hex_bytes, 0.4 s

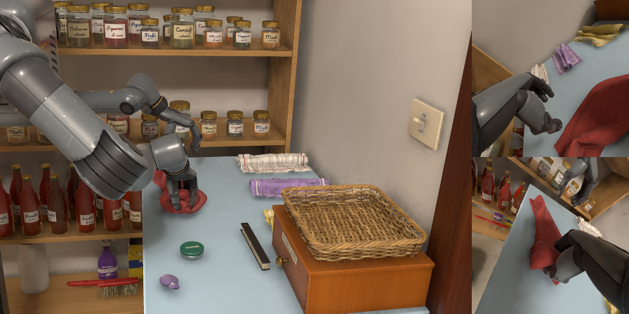R -128 603 1202, 2 100 2, 20 -2 98, 7, tips 17 38 122, 25 62 125, 6 63 124, -14 58 121. L -137 527 1418, 9 100 1, -97 9 -24, 49, tips 16 -14 123, 27 -80 124, 6 -80 124, -16 -80 121. Base. Camera 630, 1 36 93, 100 -4 0

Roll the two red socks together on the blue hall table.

80883E7B6AB67FB7CBECC7FF7DF8048008008008008008008047EA8018008008008008008007C2800800800800800800800800800800800800800800800
